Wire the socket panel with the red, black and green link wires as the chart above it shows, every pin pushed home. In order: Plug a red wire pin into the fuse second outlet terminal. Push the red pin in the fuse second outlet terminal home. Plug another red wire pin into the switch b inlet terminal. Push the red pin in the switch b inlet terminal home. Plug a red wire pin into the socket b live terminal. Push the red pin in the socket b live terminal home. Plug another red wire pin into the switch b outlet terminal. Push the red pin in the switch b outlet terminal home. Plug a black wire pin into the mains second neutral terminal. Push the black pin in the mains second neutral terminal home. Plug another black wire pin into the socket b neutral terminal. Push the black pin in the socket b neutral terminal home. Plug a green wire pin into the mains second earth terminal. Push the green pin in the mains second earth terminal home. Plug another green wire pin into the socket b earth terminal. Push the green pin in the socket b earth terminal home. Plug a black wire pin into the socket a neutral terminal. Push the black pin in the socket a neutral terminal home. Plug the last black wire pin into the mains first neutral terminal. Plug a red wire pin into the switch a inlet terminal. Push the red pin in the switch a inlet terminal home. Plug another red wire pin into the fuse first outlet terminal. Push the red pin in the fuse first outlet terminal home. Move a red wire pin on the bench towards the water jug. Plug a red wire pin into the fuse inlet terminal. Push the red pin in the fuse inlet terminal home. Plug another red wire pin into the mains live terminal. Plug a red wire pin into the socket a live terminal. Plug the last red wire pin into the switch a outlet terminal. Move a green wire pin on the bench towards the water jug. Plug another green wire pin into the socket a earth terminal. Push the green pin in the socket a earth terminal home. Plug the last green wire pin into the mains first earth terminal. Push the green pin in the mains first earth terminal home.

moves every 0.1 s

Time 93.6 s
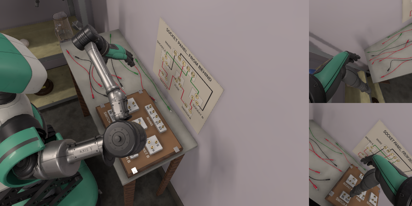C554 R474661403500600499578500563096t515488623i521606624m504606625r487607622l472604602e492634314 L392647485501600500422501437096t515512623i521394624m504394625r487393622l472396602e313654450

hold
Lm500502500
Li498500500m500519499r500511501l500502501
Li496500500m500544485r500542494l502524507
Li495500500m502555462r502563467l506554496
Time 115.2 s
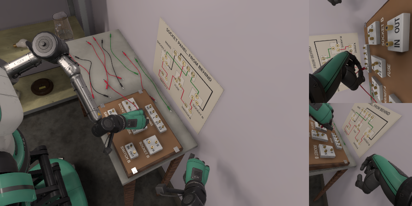C554 R549697316509595530526469591005t518532606i518562608m506543574r490540566l478540559e474676232 L501700370509563577401502510000t518463606i519446608m506455563r490458556l478458551e421638397

L500506500
hold
hold
hold
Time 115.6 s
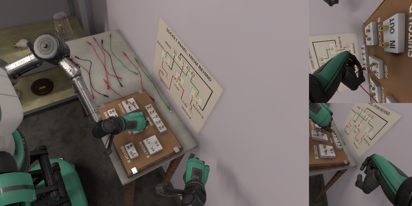C554 R549697316509595530526469591005t518532606i518562608m506543574r490540566l478540559e474676232 L501701370509563577401502510000t518463606i519446608m506455563r490458556l478458551e421639397

hold
hold
hold
L500501499
L499503499
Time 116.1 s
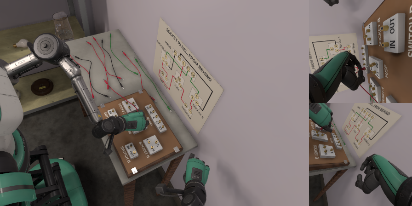C554 R549697316509595530526469591005t518532606i518562608m506543574r490540566l478540559e474676232 L501701370509563577401502510000t518463606i519446608m506455563r490458556l478458551e421639397

L499505498
L499506498
L500506498
L499505498
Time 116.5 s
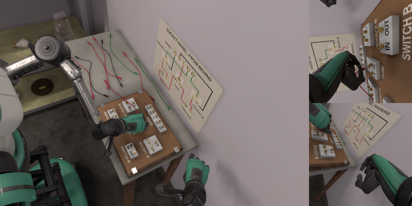C554 R549697316509595530526469591005t518532606i518562608m506543574r490540566l478540559e474676232 L501704370509563577401502510000t518463606i519446608m506455563r490458556l478458551e422640396

L499503498
L499502497498500499500
L498500495494501496500
L497499494491502493500e495497509
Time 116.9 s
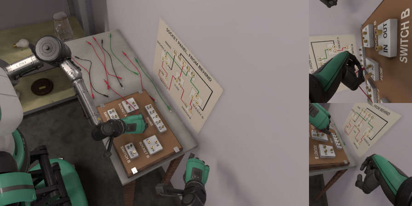C554 R549697316509595530526469591005t518532606i518562608m506543574r490540566l478540559e474676232 L501705369510564576401504510000t517463606i519446608m506455563r490458556l478458551e422641397

L497499493489502491500
L497499493487502491500
L497499493489501493500
L498499495492501495500
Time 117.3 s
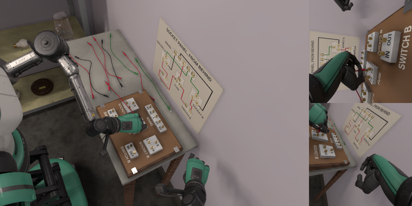C554 R549697316509595530526469591005t518532606i518562608m506543574r490540566l478540559e474676232 L500704365521574563402519511000t517464606i519446608m506455563r490458556l478458551e419641402

L500500497496501497500
Lt501496499r500499500
Lt501497499i501505496
Lt501496499
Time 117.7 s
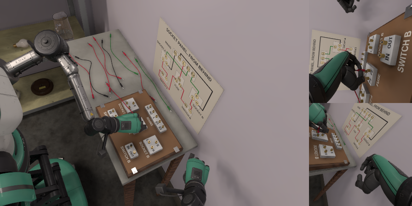C554 R549697316509595530526469591005t518532606i518562608m506543574r490540566l478540559e474676232 L500704365524576561403522511000t517464606i519446608m506455563r490457556l478458551e419641404

hold
L500499500
hold
hold
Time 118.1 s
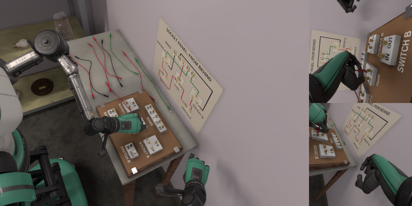C554 R549697316509595530526469591005t518532606i518562608m506543574r490540566l478540559e474676232 L500704365524576561403522511000t517464607i519446608m506455563r490457556l478458551e419641403

L499501500
L499503500t502492496i502508495m500500501l501501501
L499505500t502488493i502511492r500500501
L500506500t503486492i503513491
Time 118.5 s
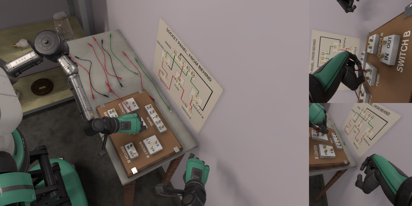C554 R549697316509595530526469591005t518532606i518562608m506543574r490540566l478540559e474676232 L500705365524576561403522511000t517464606i521446607m506455563r490457556l479458551e419641404

L499507500t503485491i502515489r499500500
L499506500t504485492m500500499l500500499
L499508501
L499511500r500500499
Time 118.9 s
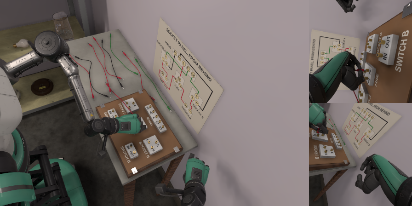C554 R548697316509595530526469591005t518532606i518562608m506543574r490540566l478540559e474676232 L500706365524576561403523511000t516463606i519446608m506455563r489457556l478459551e419642404

L499515500
L499515500t503484491i503515490e504504495
L498515500
L498513499
